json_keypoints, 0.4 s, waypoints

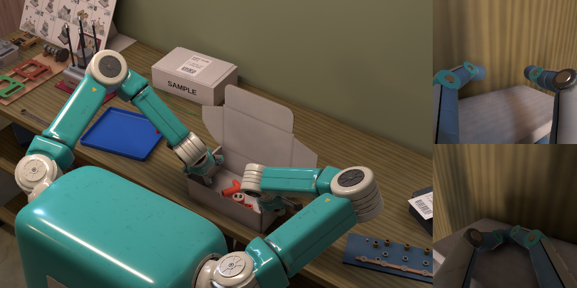R 489 -138 36, 55 -6 -83, -54 73 -41, 11, tips 0 -5 121, 5 0 122, 0 19 119, -20 0 119. L 498 120 41, 56 20 -81, 52 67 53, 59, tips 0 37 123, 36 0 124, 0 -36 123, -36 0 123. Base. Camera -624 -695 1296, 63 43 -64, 56 -83 -1
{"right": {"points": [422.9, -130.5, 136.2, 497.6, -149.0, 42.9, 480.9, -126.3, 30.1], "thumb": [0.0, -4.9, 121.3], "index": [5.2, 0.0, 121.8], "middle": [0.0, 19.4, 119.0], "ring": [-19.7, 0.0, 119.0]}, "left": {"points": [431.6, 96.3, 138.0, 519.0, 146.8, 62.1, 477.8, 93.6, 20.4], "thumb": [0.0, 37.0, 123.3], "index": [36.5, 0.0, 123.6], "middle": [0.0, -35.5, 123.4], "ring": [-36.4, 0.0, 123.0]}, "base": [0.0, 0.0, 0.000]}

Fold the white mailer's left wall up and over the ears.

{"right": {"points": [421.7, -127.5, 126.0, 494.8, -144.4, 31.8, 484.3, -129.7, 23.2], "thumb": [0.0, 21.1, 97.5], "index": [-31.1, 0.0, 82.5], "middle": [0.0, -9.2, 99.1], "ring": [8.2, 0.0, 100.7]}, "left": {"points": [430.4, 98.6, 115.6, 519.8, 151.3, 43.5, 480.4, 98.5, -0.4], "thumb": [0.0, 37.2, 123.3], "index": [36.1, 0.0, 123.6], "middle": [0.0, -35.1, 123.8], "ring": [-34.3, 0.0, 122.5]}}
